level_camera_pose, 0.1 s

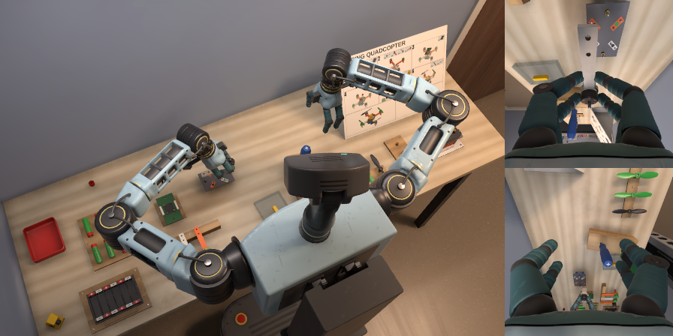R 247 1208 847, -1 100 0, 44 0 -90, 85, tips 19 -51 131, 19 50 131, -19 51 131, -19 -50 131. L -46 1325 732, 36 92 15, -38 0 92, 10, tips 19 13 130, 19 -13 131, -19 -18 131, -19 20 131. Base. Camera 1477, 3 88 48, 100 -3 0
R562802462499600500544500410085t500500500i500500500m500500500r500500500 L489831433536592515462500592010t500500500i500500500m500500500r500500500 B500500500

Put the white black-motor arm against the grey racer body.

R563802462500600500544500410085i500501500 L489833446528592528430499572000t500488495i500518491m500519492r500480492
